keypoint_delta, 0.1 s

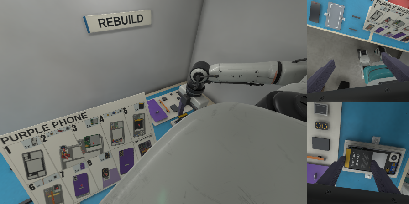R 156 502 402, -3 100 0, 47 1 -88, 71. L -312 53 -57, 0 100 0, 63 0 78, 128. Base. Head -51 44. Camera 562, 0 69 72, 100 0 0

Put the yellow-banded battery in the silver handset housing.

R514508464501500492496498500 L500500500500500500500500500 B500500500
